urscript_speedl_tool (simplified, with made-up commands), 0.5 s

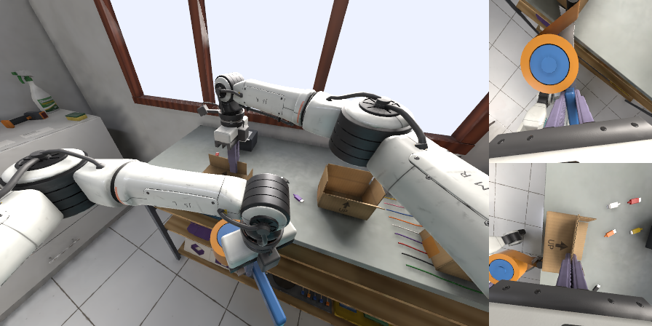R -35 357 432, 0 100 1, 38 -1 92, 2. L 23 435 158, -2 100 6, 91 0 41, 22. Base. Head -7 38. Camera 478, 0 61 79, 100 0 0

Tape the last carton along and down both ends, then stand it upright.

right: speedl(in_tool([0.000, 0.000, 0.000, 0.00, 0.00, 0.00]), a=5)
right: rq_move(252)
left: speedl(in_tool([0.000, 0.052, 0.002, 0.02, 0.01, -0.10]), a=5)
left: rq_move(255)
set_base([0.000, 0.000, 0.000])
set_head([0.00, 0.00])
